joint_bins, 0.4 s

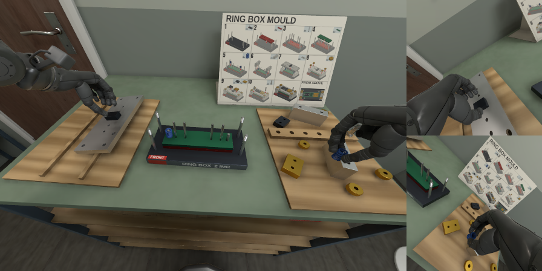R joints 142 85 -82 136 95 -94 50, 381 -308 106, 0 -1 -100, 100 2 0, 9, tips 15 35 124, 24 60 125, 6 60 125, -10 43 56, -22 42 51. L joints 126 60 -93 103 83 -62 42, 606 244 74, 8 -18 -98, -99 13 -10, 32, tips 15 -23 124, 21 -70 125, 4 -70 125, -12 -71 122, -27 -73 109. Torso joints 111. Base. Head -4 30. Camera 227 -8 336, 68 -7 -73, -7 -100 2

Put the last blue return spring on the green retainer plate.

132 51 113 109 118 128 197 0 128 128 128 128 128 128 128 128 128 128 128 128 128 128 128 128 128 128 128 128 128 128 85 128 128 128 128 128 128 128 128 128 128 128 128 128 128 128 128 128 128 128 128 128
